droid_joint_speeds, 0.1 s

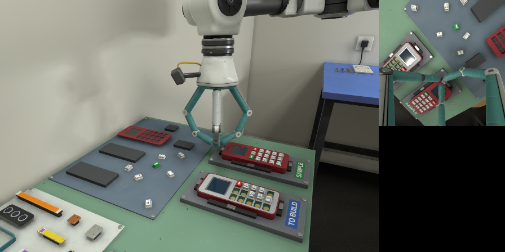R joints 91 19 -93 97 -89 84 -58, 440 69 822, -9 6 -99, 71 -70 -11, 11, tips 0 -10 167, 11 6 168, -12 6 168. Torso joints 276. Base. Camera 116 402 1105, 70 -57 -43, -63 -78 -1

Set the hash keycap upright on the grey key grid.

[-0.12, 0.01, 0.06, 0.46, 0.04, -0.04, -1.20, 0.96, 0.000, 0.000, 0.000, 0.000, 0.000, 0.000, 0.000, 0.000, 0.000, 0.000, 0.000, 0.000, 0.00]
